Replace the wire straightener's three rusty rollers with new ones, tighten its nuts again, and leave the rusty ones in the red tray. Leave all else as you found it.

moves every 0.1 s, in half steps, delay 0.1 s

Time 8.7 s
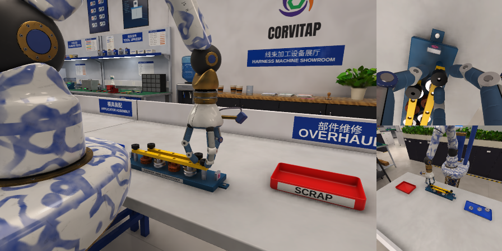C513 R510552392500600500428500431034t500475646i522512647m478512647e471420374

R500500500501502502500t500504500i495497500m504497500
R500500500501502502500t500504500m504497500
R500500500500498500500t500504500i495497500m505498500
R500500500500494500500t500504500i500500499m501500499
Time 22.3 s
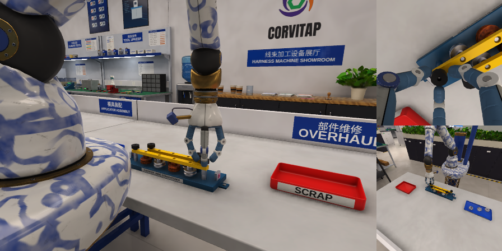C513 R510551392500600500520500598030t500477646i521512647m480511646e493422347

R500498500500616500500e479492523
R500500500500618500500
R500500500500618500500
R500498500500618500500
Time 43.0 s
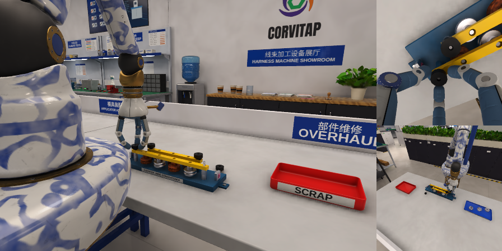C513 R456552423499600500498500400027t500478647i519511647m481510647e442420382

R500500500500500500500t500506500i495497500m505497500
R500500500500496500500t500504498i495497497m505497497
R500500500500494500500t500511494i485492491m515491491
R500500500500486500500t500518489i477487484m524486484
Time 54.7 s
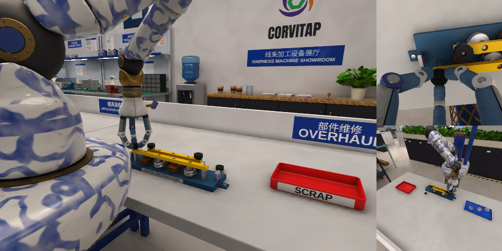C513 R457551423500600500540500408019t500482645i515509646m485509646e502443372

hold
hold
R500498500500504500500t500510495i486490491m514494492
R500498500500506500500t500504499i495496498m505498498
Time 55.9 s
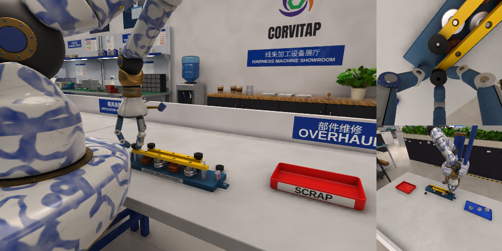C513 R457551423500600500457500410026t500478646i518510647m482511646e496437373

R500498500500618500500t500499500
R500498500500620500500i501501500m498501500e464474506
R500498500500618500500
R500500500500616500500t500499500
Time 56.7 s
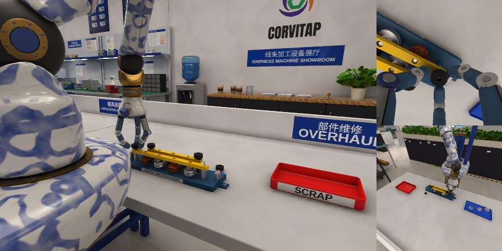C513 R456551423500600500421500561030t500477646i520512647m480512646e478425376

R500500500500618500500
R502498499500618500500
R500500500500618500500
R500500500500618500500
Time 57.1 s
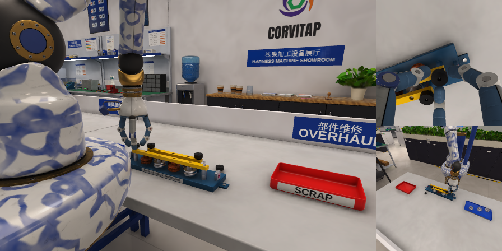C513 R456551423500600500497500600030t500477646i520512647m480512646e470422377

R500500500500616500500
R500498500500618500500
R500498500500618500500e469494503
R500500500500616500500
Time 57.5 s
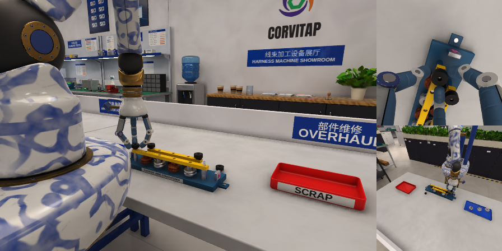C513 R456551423500600500576500565030t500477646i520512647m480512646e461420379

R500500500500616500500
R500500500502618499500
R500500500502618499500
R500500500500618500500
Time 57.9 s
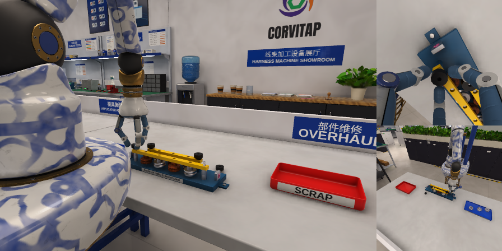C513 R456551423499600500598501482030t500477646i520512647m480512646e454420380

R500498500500616500500e470500505
R500500500500618500500
R501500497500618500500
R499500498500610500500
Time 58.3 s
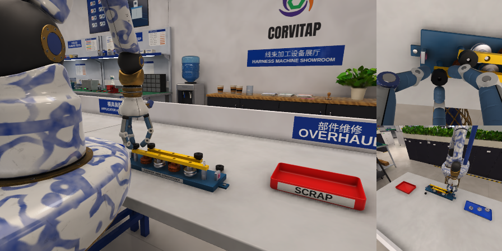C513 R456551423499600500548501412030t500477646i520512647m480512646e447420381

R500498500500568500500
hold
hold
hold
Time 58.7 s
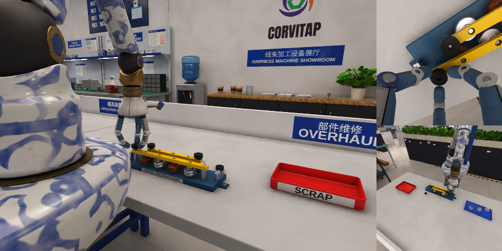C513 R456551423499600500497500400030t500477646i520512647m480512646e442420382

R500502500499502498500t500502500i498498500m501499500
R500502500499504498500t500504500i496497500m503498500e486504504
R500500500500500500500e487504501
R500500500500496500500t500504500i495498500m503498500e491502501
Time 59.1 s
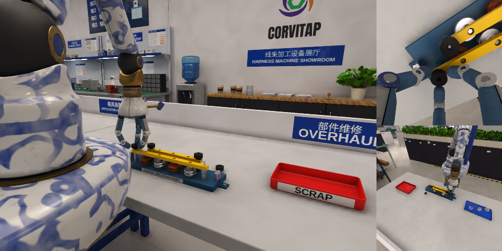C513 R456551423500600500495500400027t500479646i519510647m481511646e441420382

R500500500500494500500t500504501i499500500m504498501e497500502
R500500500500486500500t500499500
R499500498500448500500t500502499i495497498m503498499
R499500498500406500500t500508496i487492494m510494494
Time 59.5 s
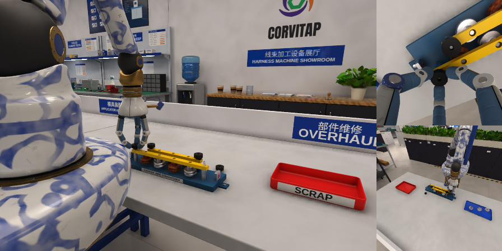C513 R456551423500600500502500400023t500481647i517510647m483510647e440420382

R502500499498384501500t500513494i483489490m514492491
R500498500498382501500t500515493i483488490m516493491
R500498500500382500500t500516492i482487488m518493490
R500498500500380500500t500516492i481486488m519493489
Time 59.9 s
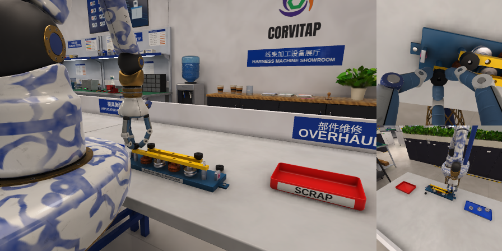C513 R456551423500600499572500430019t500482646i514510646m484507646e446420381

R500498500500380500500
R502498499500382500500i482485488
R500498500498382501500
R500498500498380501500e544504491
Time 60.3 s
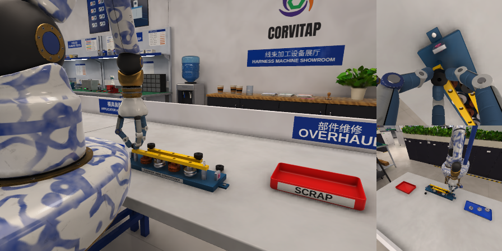C513 R456551423500600500599499513019t500482646i514510646m484507646e453420380

R500498500498382501500
R500498500500382500500
R500498500500382500500
R499498498498382501500i482484488m519494489
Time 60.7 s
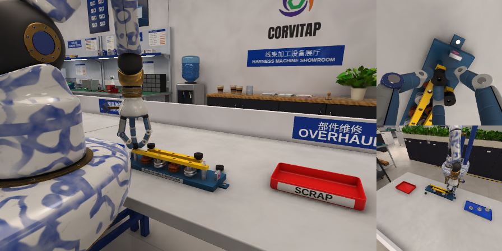C513 R456551423501600500552500586019t500482646i514510646m484507646e461421379

R500498500498380501500
R500498500498382501500
R499498498500382500500
R499498498500382500500e544514491
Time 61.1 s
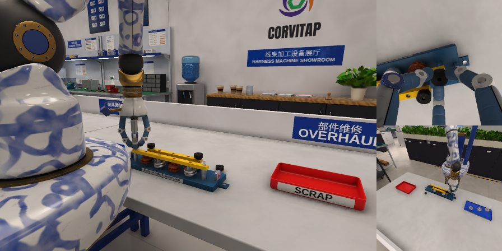C513 R457551423500600500466500594019t500482646i515509646m485508646e470423377

R499498498500382500500
R501498497500380500500
R499498498500382500500
R499498498498382501500i483484488
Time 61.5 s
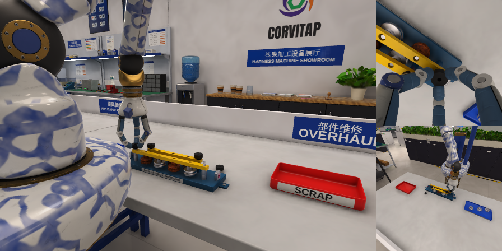C513 R457551424500600500405500532019t500482646i515509646m485508646e479426376

R501498497500382500500
R501498497500382500500
R501498497500382500500e543530494
R501498497500382500500
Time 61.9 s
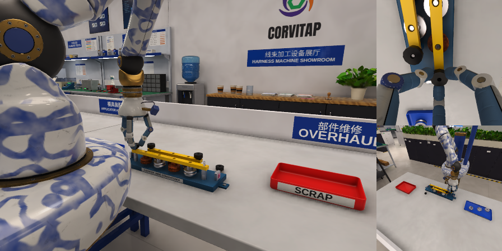C513 R457551424500600500416500446019t500482646i515508646m485508646e488431374

R501498497500382500500
R501498497500380500500
R501498497500380500500e544542491
R501498497500388500500
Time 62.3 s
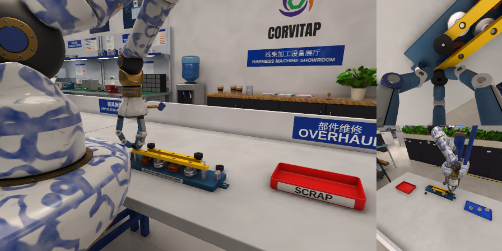C513 R457551424500600500489500401019t500482646i515508647m485508645e496437373

R502498499498430501500
R500498500500476500500
R500498500500496500500
hold
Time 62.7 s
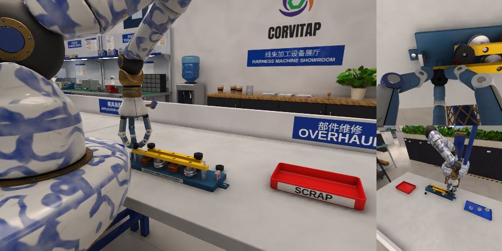C513 R457551424500600500542500409019t500482646i516508647m486509645e501443372

hold
R502498499500504500500t500512494i485489491m513493493
R502498499500506500500t500504498i495497498m504497498
R499498498500510500500t500499500i500502500m499499500
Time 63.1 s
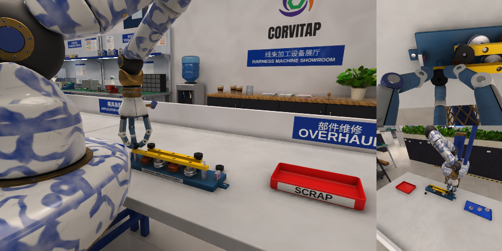C513 R457551423500600500541500409019t500482646i517505646m486510645e501443372

R499498498500518500500t500499500i501502500m498500500e500500500
R500498500500556500500t500498500i501502500m498500500
R500498500500596500500t500498500i501502500m498501500
R500498500500614500500t500497500i501502500m498501500
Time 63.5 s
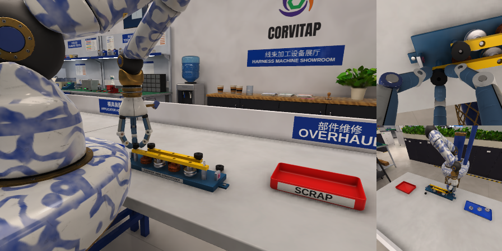C513 R457551423500600500520500402023t500480646i519507647m484511646e500441372

R500500500500618500500t500498500e470472505
R500500500500618500500i502502500
R500500500500618500500i502502500m498500500
R500498500500620500500
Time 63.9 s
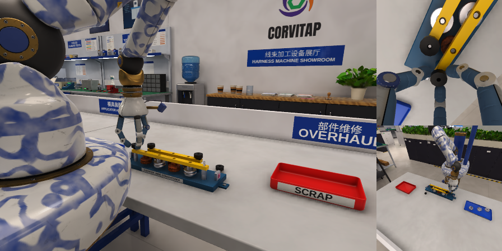C513 R457551423500600500438500421028t500477646i520509647m482512646e493435373

R500498500500620500500i500502500
R500498500500618500500m498500501e461476506
R500500500500618500500
R500500500500618500500
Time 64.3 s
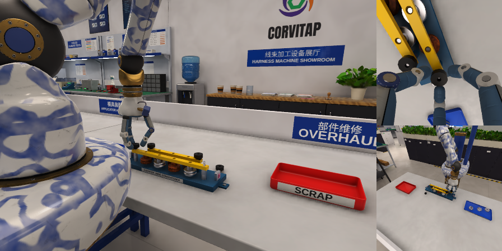C513 R457551423500600500400500499030t500477646i520511647m481512646e484429375

R500498500500618500500t500499500
R500498500500618500500e464484506
R500500500500618500500
R500500500500618500500
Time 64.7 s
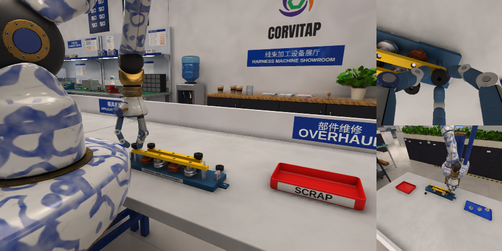C513 R456551423500600500436500577031t500476646i520512647m479512647e476424376

R499498498500618500500
R500498500500620500500
R500500500500616500500
R500500500500618500500
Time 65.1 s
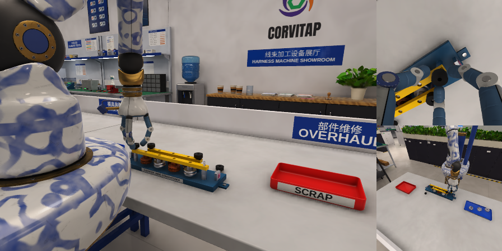C513 R456551423500600500520500598031t500476646i520512647m479512647e467421377

R502500499500616500500e468494506
R500500500500618500500
R500498500500618500500
R500498500499618498500
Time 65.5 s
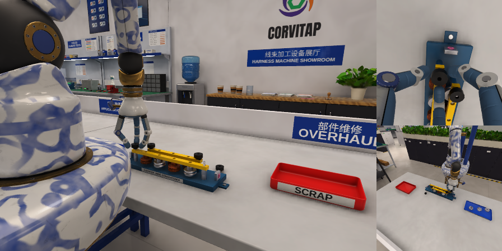C513 R456551423499600500588500547031t500476646i520512647m479512647e459420379

R500500500499618498500
R500500500502618499500e469500503
R500500500502618499500
R501500497500618500500
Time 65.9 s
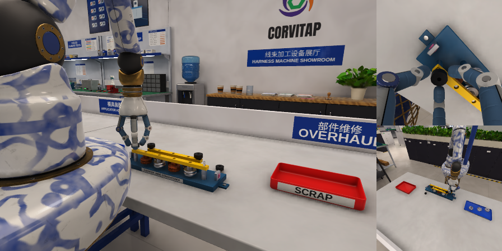C513 R456551423500600500592500461031t500476646i520512647m479512647e451419380

R500500500500618500500
R500500500500618500500
R500500500500608500500
R500498500500568500500
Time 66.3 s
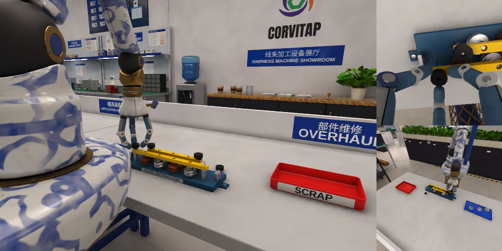C513 R456551423499600500527500404031t500476646i520512647m479512647e444420381

R500498500499524498500
hold
hold
R500500500500502500500t500502501i497498500m503498500
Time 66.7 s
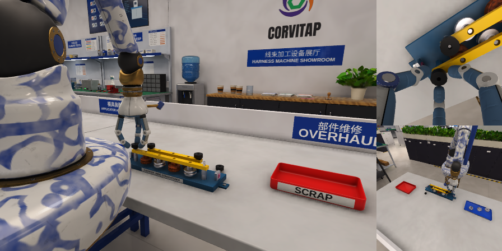C513 R456551423500600499497499400031t500476646i520512647m479512647e441420382

Rt500504501i495497500m505497500
Rt500505500
R500500500500496500500t500506500i495497500m505497500
R500500500500494500500t500506500i495497500m501500500
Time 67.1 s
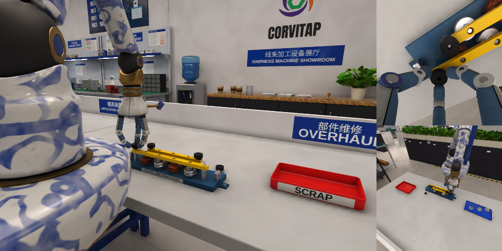C513 R456551423500600499496499400024t500479647i517510647m483510647e441420382

R500500500500486500500t500504498i494497497m506497497
R500500500500448500500t500510495i487492492m514492492
R499502498500404500500t500515491i480488487m521488487
R500500500500384500500i482488488m520490488
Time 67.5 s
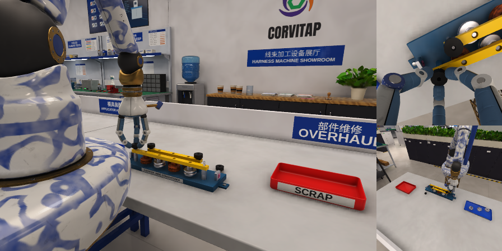C513 R456551423500600499515499401020t500482647i515509647m484509647e442420382

R500498500500382500500t500515492i481487487m521490488
R500498500500382500500m521491488
R502498499498380501500
R500498500498382501500
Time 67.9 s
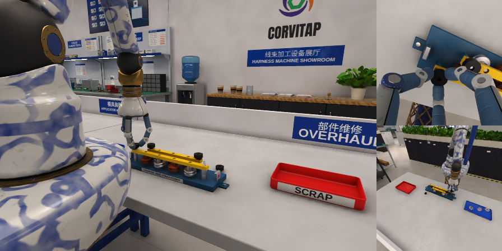C513 R456551423501600500586500449019t500483646i514509646m484508646e449420380

R500498500499382503500
R500498500501382502500e544502491
R500498500500380500500
R500498500500380500500
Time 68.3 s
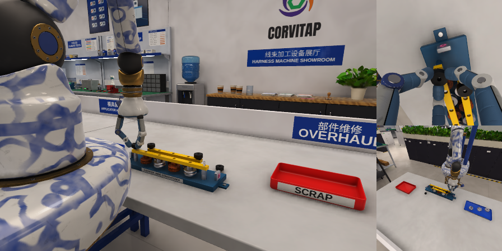C513 R456551423500600500594500534019t500482646i515509646m484508646e457420379

R499498498498382501500
R499498498498382501500m522492488
R500498500500382500500
R499498498500382500500
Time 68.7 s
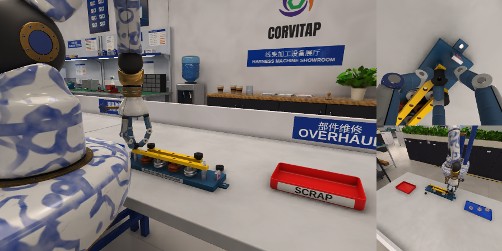C513 R456551423500600500532500595019t500483646i515509646m484508646e465421378

R499498498498382501500e545512493
R499498498498380501500
R499498498500380500500
R499498498500382500500
